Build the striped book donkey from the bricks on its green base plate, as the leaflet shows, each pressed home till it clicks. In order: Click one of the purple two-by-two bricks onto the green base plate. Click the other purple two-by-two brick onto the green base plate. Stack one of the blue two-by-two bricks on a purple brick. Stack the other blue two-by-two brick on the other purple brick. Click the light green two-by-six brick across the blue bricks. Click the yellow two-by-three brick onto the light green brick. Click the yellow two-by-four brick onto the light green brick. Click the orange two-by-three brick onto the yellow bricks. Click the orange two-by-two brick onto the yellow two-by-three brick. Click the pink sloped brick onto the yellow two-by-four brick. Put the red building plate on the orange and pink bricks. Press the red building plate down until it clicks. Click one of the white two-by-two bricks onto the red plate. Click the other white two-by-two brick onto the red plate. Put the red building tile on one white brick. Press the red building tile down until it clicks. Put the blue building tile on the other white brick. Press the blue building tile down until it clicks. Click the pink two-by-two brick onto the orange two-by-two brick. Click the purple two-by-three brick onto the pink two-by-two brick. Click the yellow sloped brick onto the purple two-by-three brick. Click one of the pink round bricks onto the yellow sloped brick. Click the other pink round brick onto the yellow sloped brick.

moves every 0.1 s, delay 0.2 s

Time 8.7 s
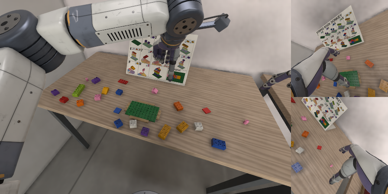C545 R604564313500600500497500600096t515488623i523606624m506606625r490540567l479539560e636569235 L518557347500600500503500400096t515512623i523394624m506394625r490460570l479462563e436523314 E498546

L466491507500493500500t500487501i500513500m500512500
L450494510500490500500t500488500i500511500m500512500
L440499512500489500500t500487500i500512500m500512500e455502492
L435503514500489500500t500488500i500506500m500512500e451504489
L434505514500489500500t500495500i500505500m500505500e451506486
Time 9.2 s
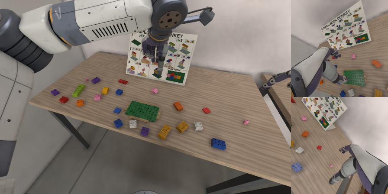C545 R604564313500600500497500600096t515488623i523606624m506606625r490540566l479539560e636569235 L502555350500600500514500401068t515496624i524414625m506410625r490460566l479461560e422523312 E498546

L434508514500489500500t500496500i500503500m500505500
L435509513500489501500t500501500i500501500m500501500
L435511513499490501500t500491499i499504499m500506499r500499499l500500499
L435512513499490500500t500499500i500501500m500501500r500499500l501500500e459512478
L435513514500490500500t500489499i500506500m500506499r500500499l500500499e463511477
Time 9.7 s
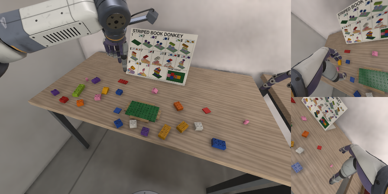C545 R604564313500600500497500600096t515488623i523606624m506606625r490540566l479539560e636569235 L468558357500600500533500406051t515487624i524421625m506420625r490460566l479461560e398528304 E498546

L436513513500490501500t500502500i500499500m500499500r500500501l500500501e466513477
L435514513500490501500e469514477
L436515513500491500500i500497500e473512477
L437516513500491500500
L436518513500490500500
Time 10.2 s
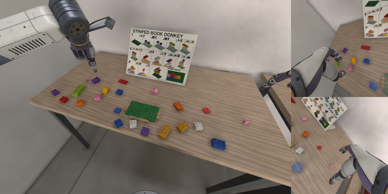C545 R604564313500600500497500600096t515488623i523606624m506606625r490540566l479539560e636569235 L431566365500600500550499414047t515484624i523422625m506422625r490460566l479461560e380535292 E498546

L437519514501490501500
L437520513501490501500e485510483
L438522513500490500500e488508485
L438524513500490500500
L440527512500490500500
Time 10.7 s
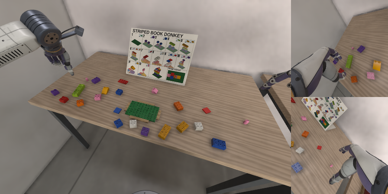C545 R604564313500600500497500600096t515488623i523606624m506606625r490540566l479539560e636569235 L401575371500600500564500423048t515485624i524422625m506422625r490460566l479461560e371541282 E498546

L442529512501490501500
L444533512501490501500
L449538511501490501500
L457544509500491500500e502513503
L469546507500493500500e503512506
